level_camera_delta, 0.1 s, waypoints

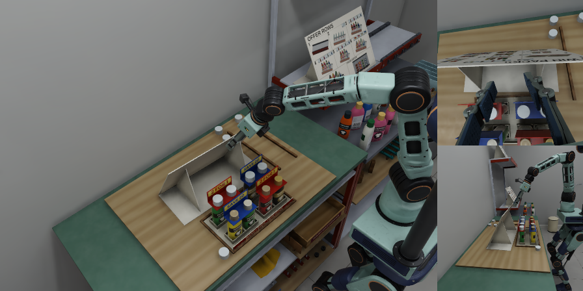R 9 931 971, -41 85 33, 63 0 78, 53. Base. Camera 1239, -4 70 71, 100 6 0

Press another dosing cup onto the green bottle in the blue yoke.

R499493530501497500501 B500499500
